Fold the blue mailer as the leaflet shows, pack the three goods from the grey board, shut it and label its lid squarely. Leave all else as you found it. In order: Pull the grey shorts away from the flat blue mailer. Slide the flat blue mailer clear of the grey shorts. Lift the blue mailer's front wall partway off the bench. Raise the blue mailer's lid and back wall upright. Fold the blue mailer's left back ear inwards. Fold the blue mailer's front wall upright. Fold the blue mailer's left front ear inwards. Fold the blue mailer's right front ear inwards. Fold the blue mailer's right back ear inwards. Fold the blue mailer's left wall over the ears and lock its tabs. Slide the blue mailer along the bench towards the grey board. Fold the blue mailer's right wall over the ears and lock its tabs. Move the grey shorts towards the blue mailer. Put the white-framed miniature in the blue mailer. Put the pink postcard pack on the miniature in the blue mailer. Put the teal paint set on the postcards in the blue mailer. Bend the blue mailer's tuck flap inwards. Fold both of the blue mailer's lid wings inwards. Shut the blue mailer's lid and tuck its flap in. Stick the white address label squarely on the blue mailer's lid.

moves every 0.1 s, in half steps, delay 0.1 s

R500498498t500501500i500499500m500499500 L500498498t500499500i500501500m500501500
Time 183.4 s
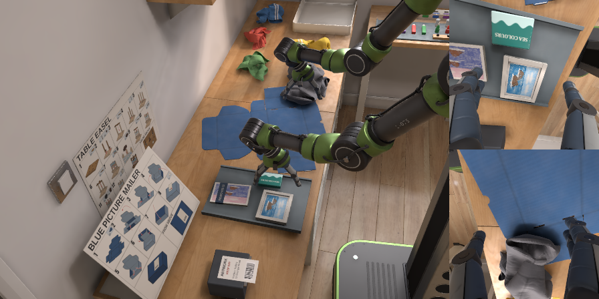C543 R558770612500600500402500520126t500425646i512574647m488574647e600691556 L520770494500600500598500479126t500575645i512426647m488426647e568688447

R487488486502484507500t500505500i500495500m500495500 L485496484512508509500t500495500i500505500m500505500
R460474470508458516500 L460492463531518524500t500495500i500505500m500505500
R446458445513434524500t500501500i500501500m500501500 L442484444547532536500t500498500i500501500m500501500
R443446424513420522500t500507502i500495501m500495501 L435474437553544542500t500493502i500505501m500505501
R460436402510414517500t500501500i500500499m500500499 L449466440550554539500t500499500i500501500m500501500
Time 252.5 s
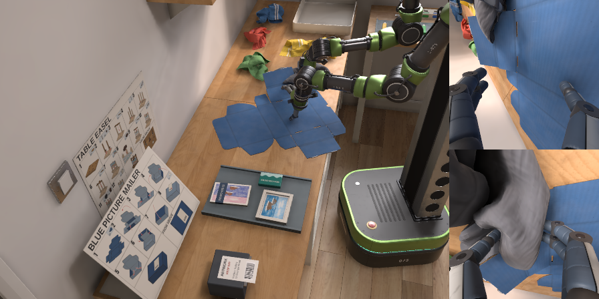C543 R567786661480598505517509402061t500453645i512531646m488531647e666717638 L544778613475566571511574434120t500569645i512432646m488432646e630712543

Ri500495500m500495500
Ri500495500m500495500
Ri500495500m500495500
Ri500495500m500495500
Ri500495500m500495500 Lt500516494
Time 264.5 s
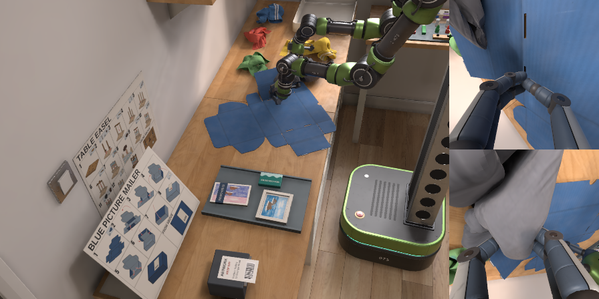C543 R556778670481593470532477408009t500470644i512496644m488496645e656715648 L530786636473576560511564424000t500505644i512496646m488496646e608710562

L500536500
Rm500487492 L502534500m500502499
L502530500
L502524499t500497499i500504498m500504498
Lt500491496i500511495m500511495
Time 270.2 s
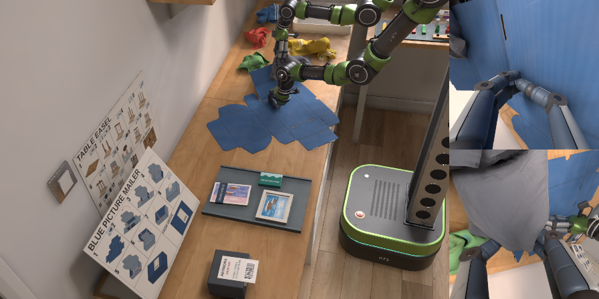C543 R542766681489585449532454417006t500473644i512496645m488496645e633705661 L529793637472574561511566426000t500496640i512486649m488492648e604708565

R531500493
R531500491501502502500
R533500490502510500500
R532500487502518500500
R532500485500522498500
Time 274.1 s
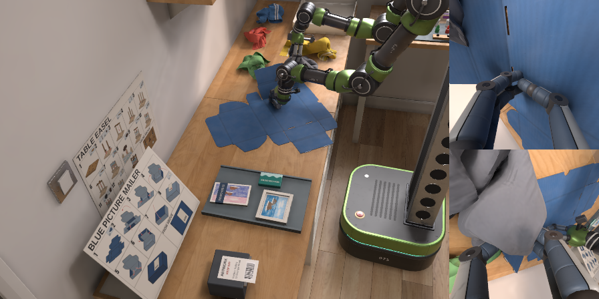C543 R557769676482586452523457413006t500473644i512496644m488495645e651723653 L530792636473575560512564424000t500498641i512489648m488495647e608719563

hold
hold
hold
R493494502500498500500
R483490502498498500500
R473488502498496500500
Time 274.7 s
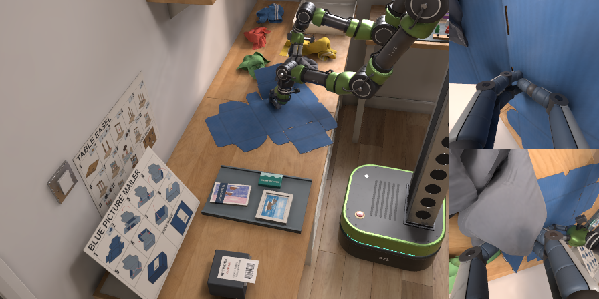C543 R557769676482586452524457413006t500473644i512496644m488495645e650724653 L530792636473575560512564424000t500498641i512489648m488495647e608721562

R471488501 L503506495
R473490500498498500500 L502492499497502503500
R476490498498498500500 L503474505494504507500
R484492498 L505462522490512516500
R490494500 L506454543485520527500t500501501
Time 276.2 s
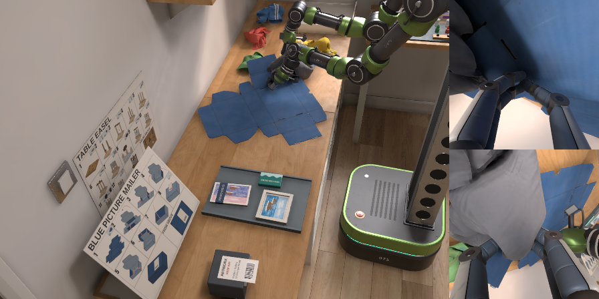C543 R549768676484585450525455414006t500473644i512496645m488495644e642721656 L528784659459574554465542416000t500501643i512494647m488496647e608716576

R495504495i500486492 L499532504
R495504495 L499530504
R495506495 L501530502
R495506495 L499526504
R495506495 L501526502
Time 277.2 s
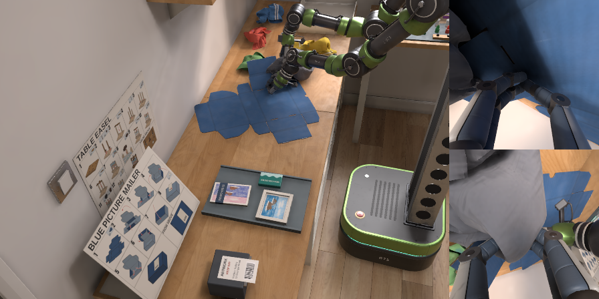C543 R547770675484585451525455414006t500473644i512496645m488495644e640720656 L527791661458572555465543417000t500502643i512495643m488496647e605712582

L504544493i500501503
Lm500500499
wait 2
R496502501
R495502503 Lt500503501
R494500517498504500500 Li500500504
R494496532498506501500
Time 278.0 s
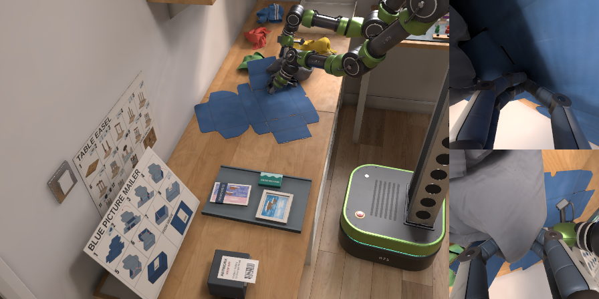C543 R546771675484585451525455414006t500473644i512496645m488495644e639720657 L527791662459572556465543417000t500503642i512495642m488496646e604712582

R495494544496508501500
R496494549496508501500
R496494549496510499500 Lt500501501i500501504m500501500
R496496549496510499500
R496496549498510501500
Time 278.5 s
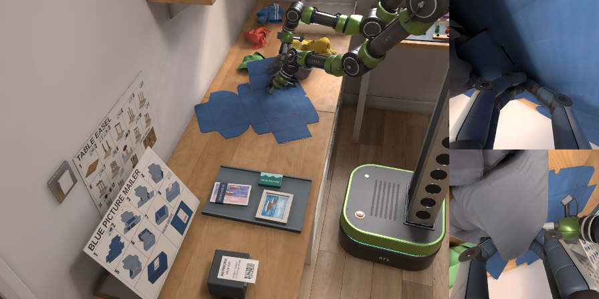C543 R546770682480584450521453414005t500473644i512496645m488495644e638719660 L527791662459572556465543417000t500505643i512495641m488496646e604711582

R496494550498508501500 Lt500496498i500504503m500505498
R496494549498508501500 Lt500488494i500510500m500511495
R496490542498508501500 Lt500481489i500516497m500516491
R496484526
R496474509499502504500 Lt500484491m500515492
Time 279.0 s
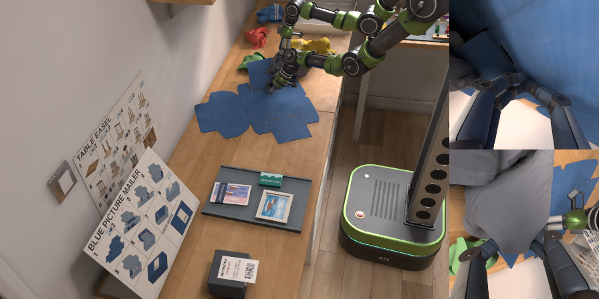C543 R546768692477583449516452414005t500473644i512496645m488495644e637717664 L527791662459572556465544417000t500501642i512496641m488498645e604711582

R497468497501500506500
R498464491502498509500 Lt500485492m500515492
R500464492502498509500
R498464491502498509500 Lt500488494i500513499m500512494
R498464491502498509500 Lt500494497i500508502m500507497
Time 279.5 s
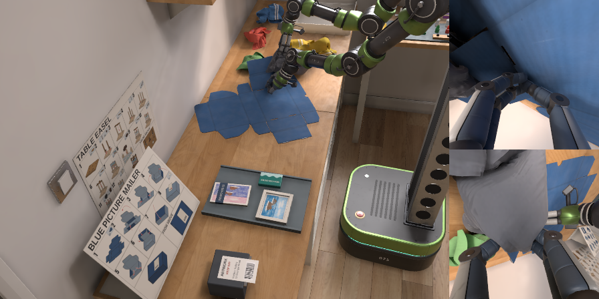C543 R545763691473582449518452414005t500473644i512496645m488495644e638718663 L527791662459572556465544417000t500500642i512496641m488498645e604711582

R496462491502500509500 Lt500501500i500503504m500502499
R492462490502500509500 Lt500504502i500500505m500499500
R488462489504500509500 Lt500504501
R485464486504500507500 Li500500505
R483466485504500507500
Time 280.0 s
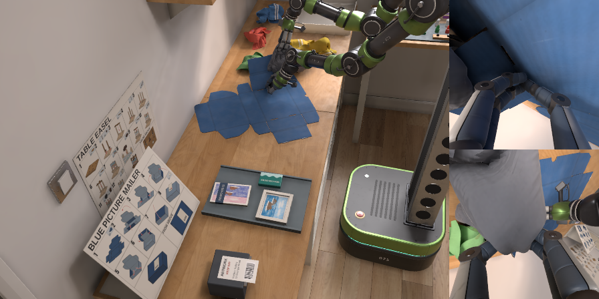C543 R545757688469581450521454414005t500473644i512495644m488495644e640719662 L527791662459572555465543417000t500503643i512495641m488496646e604711582

R483466485504500507500
R484460490504502509500
R484462488506502508500i500489493
R483462487506500508500
R483464485504500507500
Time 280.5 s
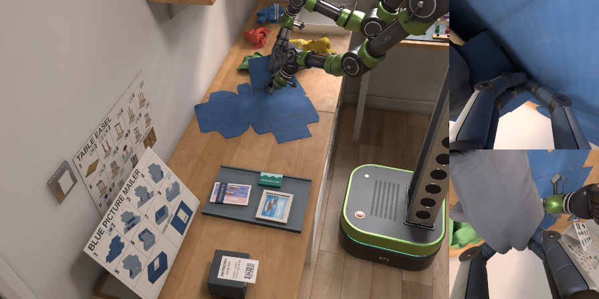C543 R542751685465581452523457412003t500473644i512493643m488494644e640719660 L527791662459572555465543417000t500504643i512495641m488497646e604711582

R484466488504500507500
R487474493
hold
R495488503
hold
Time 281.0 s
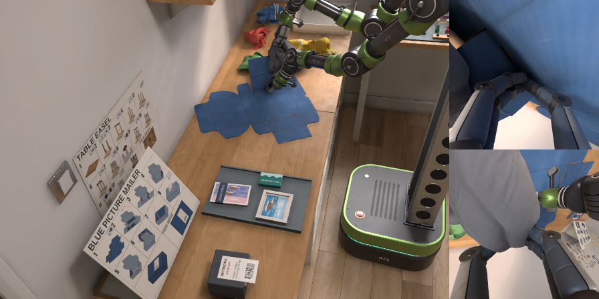C543 R540746682463581454524460412003t500473644i512492643m488494644e639719659 L527791662459572555465544417000t500504643i512495641m488497646e604711582

hold
R497492503
Li500501505
hold
hold
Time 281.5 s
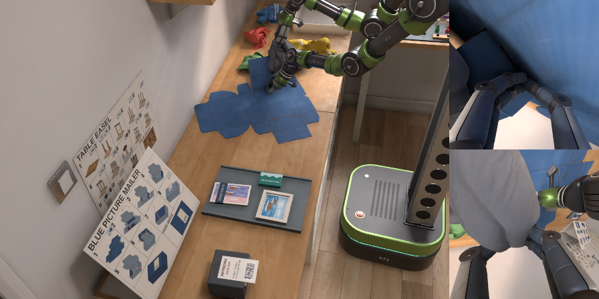C543 R540746682463580454524460412003t500473644i512492643m488494644e639719659 L527791662459572555465543417000t500504643i512495641m488497646e604711582

R495486503503500505500
R492478498
R491472496504502507500
R491470496506502508500
R491468496506502508500
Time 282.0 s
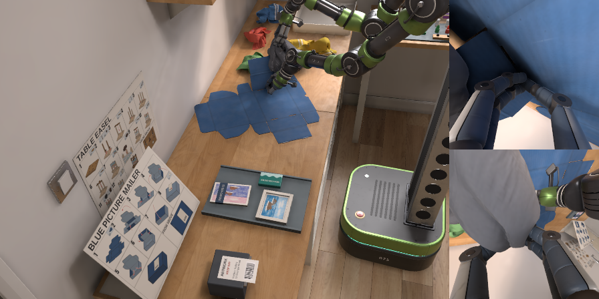C543 R539745682462580454525461411003t500473644i512492643m488494644e640720658 L527791662459572555465543417000t500504643i512495641m488497646e604711582

R493468496506500508500
R491468496506500508500
R491468496506500508500
R491466496506500508500i500492495
R493468496506500508500 Li500502505
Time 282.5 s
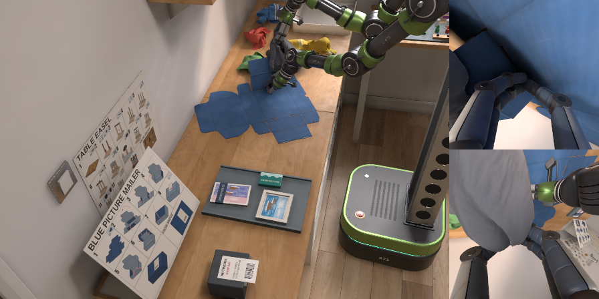C543 R538741680458580457526465410000t500475644i512491642m488493643e640720657 L527791662459572556465544417000t500504643i512495641m488497646e604712582

R494472499
R495478503
Lm500499501
Lm500499500
Rm500491494
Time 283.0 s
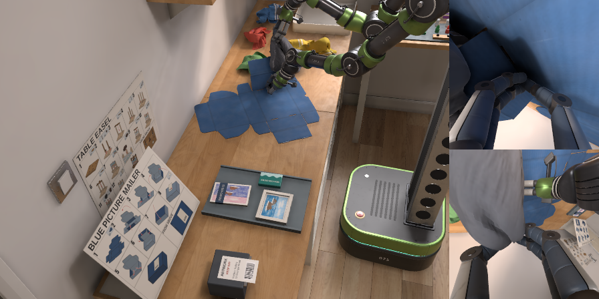C543 R537738679457580458527468409000t500475644i512492643m488492643e640720657 L527791662459572556465544417000t500504643i512495641m488496646e604711582

hold
hold
hold
hold
Lm500501500
hold
hold
hold
hold
hold
Lt500500501
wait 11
Lm500501499
hold
hold
hold
Lm500502500
hold
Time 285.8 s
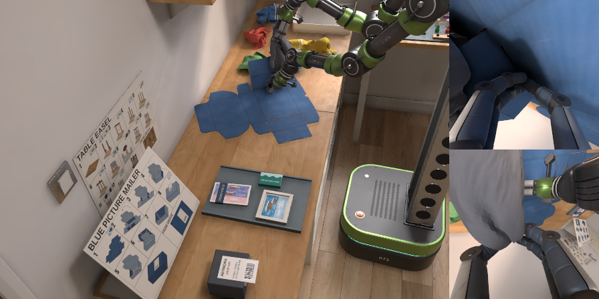C543 R537738679457580458527468409000t500475644i512492643m488492643e640720657 L527791662459572556465544417000t500504644i512495641m488496646e604712582

hold
Lt500499500m500502499
Lt500491495i500509501m500509495
Lt500483490i500514498m500515492
Lt500481489i500516497m500517491
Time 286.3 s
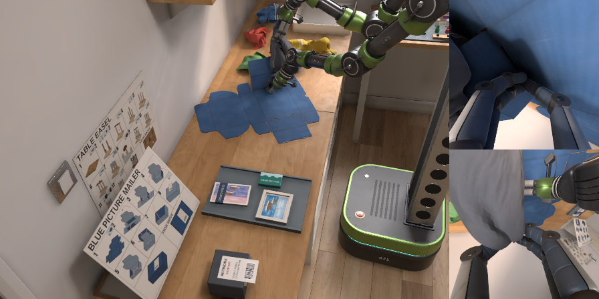C543 R537738679457580458527468409000t500475644i512492643m488492643e640720657 L527791662459572556465544417000t500503643i512495641m488497646e604711582

Lt500483491
Lt500485491
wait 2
Lt500486491i500515497m500514492
Lt500492495i500510500m500509495
Lt500498499i500505503m500504498
Lt500504502i500500505m500499501
Lt500504501m500499500
Li500500505
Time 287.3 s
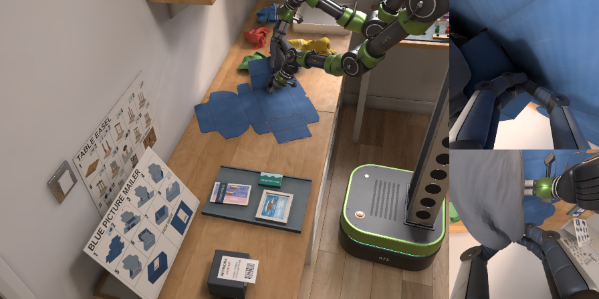C543 R537738679457580458527468409000t500475644i512492643m488492643e640720657 L527791662459572556465544417000t500502643i512496641m488497646e604711582

hold
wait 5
R495480505503502503500
R493474502
R489468501503502505500 Lt500502501
R489464501503502505500
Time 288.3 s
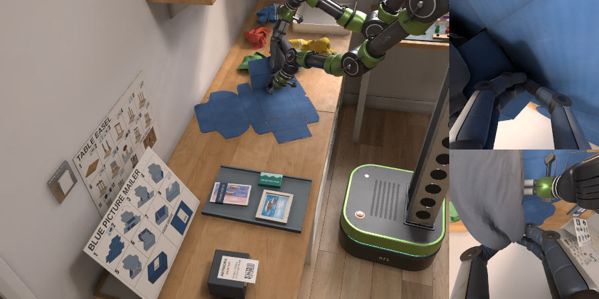C543 R537737679456580459527468409000t500475644i512492643m488492643e640720657 L527791662459572556465544417000t500504643i512495641m488497646e604711582

R487460501505502505500
R489458501505502505500t500515494 Li500502504
R491462502505502505500 Lt500497499i500506503m500503499
R492470500 Lt500489494i500512499m500509495
R494478501503502503500 Lt500482490i500518496m500516492
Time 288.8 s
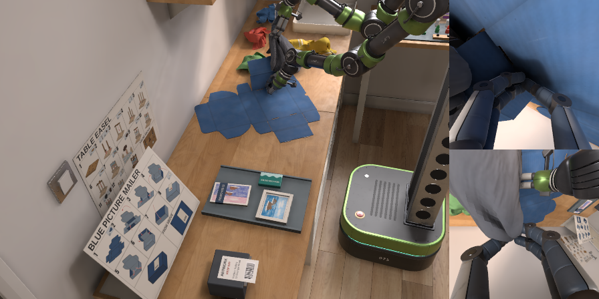C543 R535732678454580461526470408000t500477643i512492643m488490642e638719657 L526791662459572556465544417000t500504643i512493642m488497646e604711582

R496482501
Rm500494496
R501486504
R501488504
Lt500486492m500515492
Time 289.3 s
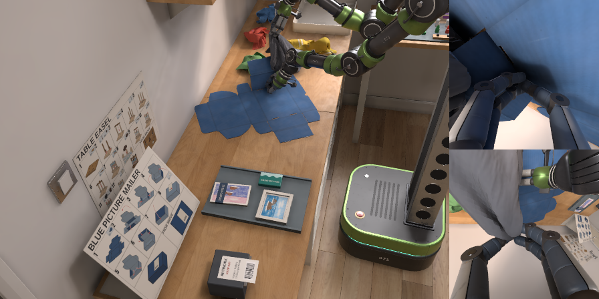C543 R534731678453580462526471408000t500477643i512492644m488490641e637719656 L527791663459572556465544417000t500499641i512494642m488498645e604711582

Lt500491496i500513499m500510495
Lt500497499i500508501m500505498
Lt500503501i500504503m500500501
R507492506 Lt500504502i500502504m500499501
R518496509501498502500 Lt500504501
R532500512
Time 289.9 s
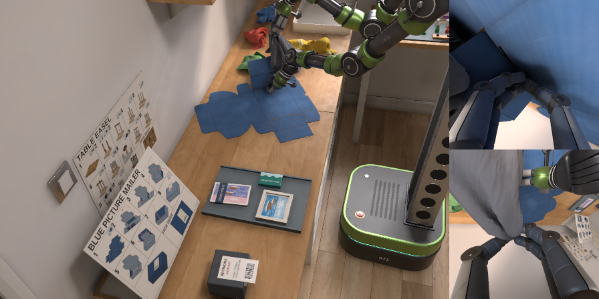C543 R535731678453580462526471408000t500477643i512492644m488490641e638719657 L526791662459572556465544417000t500503643i512493642m488497647e604711582

R542504514501498502500
R546506515501498502500 Li500504503
R546508515501498502500
R546510515501498502500
R546510513501498504500 Lm500499500
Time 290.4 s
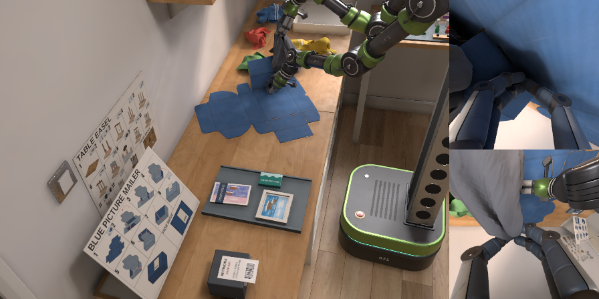C543 R542732680452579461528471408000t500477643i512492644m488490641e644722656 L526791662459572556465544417000t500504643i512493642m488497647e604711582

R546512513
R549514512499500504500
R549516512499500504500
R549518512499500504500 Lm500499500
R547520510501500506500
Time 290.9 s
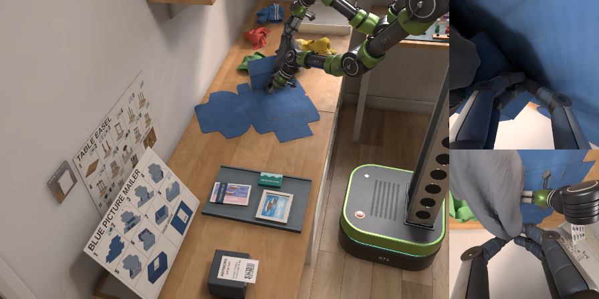C543 R551736682450577460529471409000t500477643i512492644m488489641e652725654 L526791662459572556465544417000t500504643i512493642m488497646e604711582

R547520510501500506500
R545522509501500506500
R545522509499500506500
R539520510
R529512507
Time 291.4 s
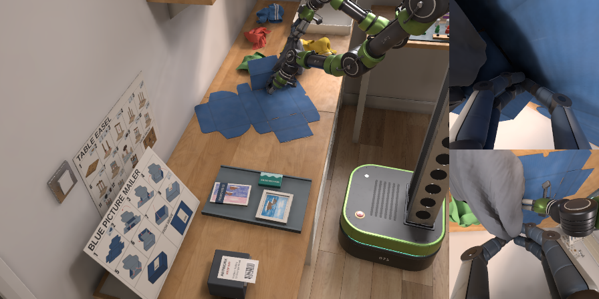C543 R559740683446574459531472409000t500477643i512492643m488489641e662727650 L526791662459572556465544417000t500504643i512493642m488497646e604711582

hold
hold
Rt500512496
hold
hold
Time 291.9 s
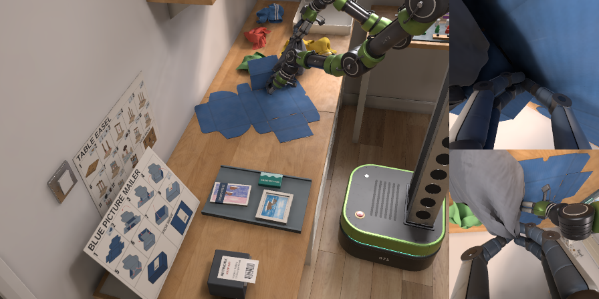C543 R561741683446573459531472409000t500478643i512492643m488490641e665728649 L526791662459572556465544417000t500504643i512493642m488497646e604711582

hold
R517510506500502500500 Lm500499500
R527520507500502502500
R537530507499502504500
R539534508499500504500
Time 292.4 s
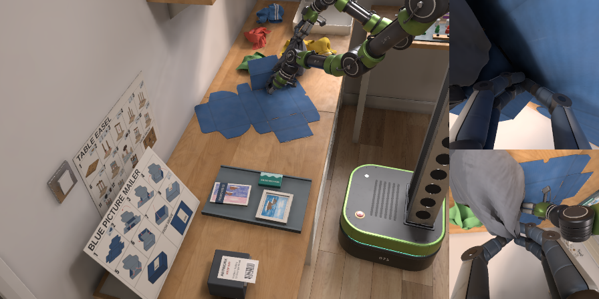C543 R563743684445573459531472409000t500478643i512492644m488490641e666728648 L526791662459572556465544417000t500504643i512493642m488497646e604711582

R539534508499500504500
R539536508499500504500
R540538506
R540538506499502504500
R538540505499500504500
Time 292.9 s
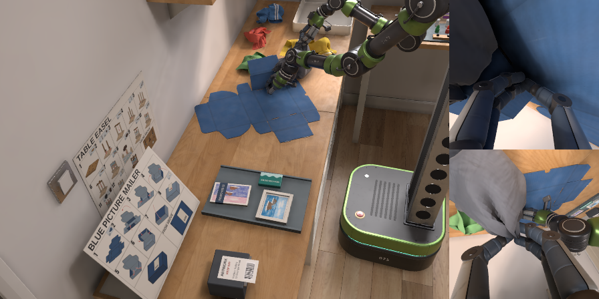C543 R569749685442570458533473409000t500478643i512492644m488490641e674728644 L526791662459572556465544417000t500504643i512493642m488496646e604711582

R538540505499500504500
R538536505499500504500
R536528505 Lt500498499i500507502m500503499
R533520506 Lt500489495i500513499m500510495
R531512508i500490493 Lt500482489i500519495m500516491
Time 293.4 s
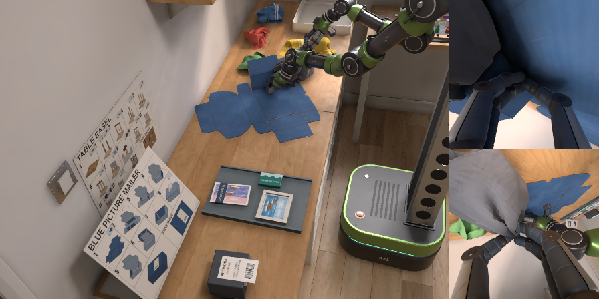C543 R574755685439567458534474410000t500478643i512493644m488490641e679728639 L526791662459572556465544417000t500503643i512493643m488497646e604711582

R531508508 Lt500483490
R530506505 Lt500486492
R522506503 Li500518496
hold
Lt500486492m500515492
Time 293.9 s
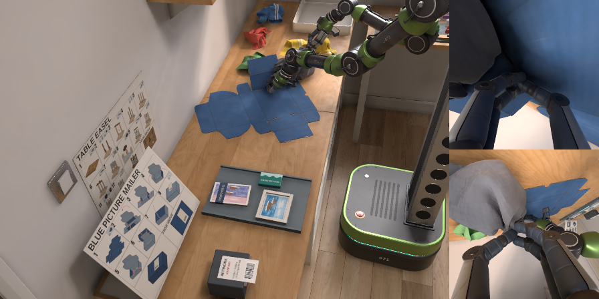C543 R579756686439568458534474409000t500480642i512493643m488487640e682728637 L527791662458572556465544417000t500499641i512494642m488498645e604711582

Lt500491496i500513498m500510495
Lt500497499i500509500m500505498
Lt500504502i500504503m500500501
Lt500505502i500502503m500499501
hold
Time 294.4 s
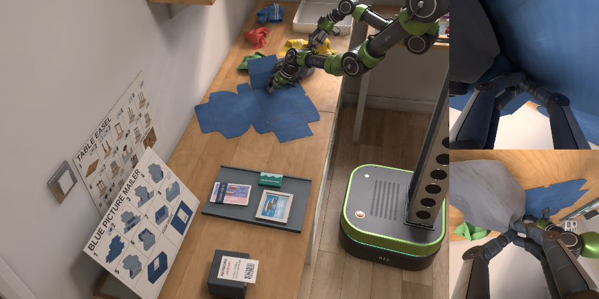C543 R579756686439568458534474409000t500480642i512493643m488487640e682728637 L527791662458572556465544417000t500502643i512493643m488497646e604711582

Li500503503
R500514502
R492532508499500496500
R482550514 Li500504503
R475564519499500494500
R470570519 Li500505502
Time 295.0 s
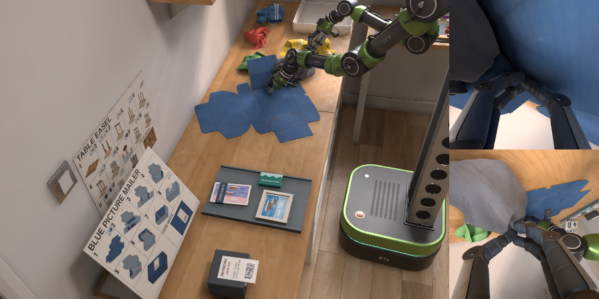C543 R578759687440568458533474409000t500481642i512493643m488487640e681728638 L527791662458572556465544417000t500503643i512493643m488497647e604711582

R469578519501502494500 Lt500502500
R469570517
R478550513501500496500 Lm500499500
R488526507 Lt500502501
hold
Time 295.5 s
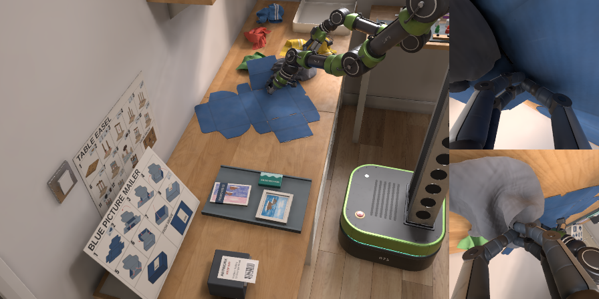C543 R573772690442570459532473409000t500481642i512493643m488488640e676728642 L527791662458572556465544417000t500504642i512493643m488497646e604711582

hold
hold
hold
hold
R495506503
R493506502
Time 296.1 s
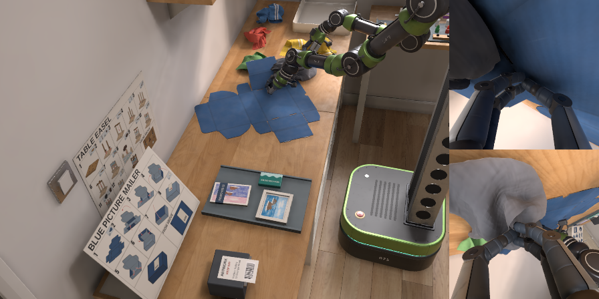C543 R573773691442570459532473409000t500481642i512493643m488488640e676728642 L527791662458572556465544417000t500505643i512493643m488496647e604711582

hold
Lm500501499
hold
Lt500500501
hold
Lt500498499i500506502m500502499
Rt500504499i500499498m500505502 Lt500490495i500512499m500509496
Rt500494502i500521503m500525506 Lt500482490i500518495m500516492
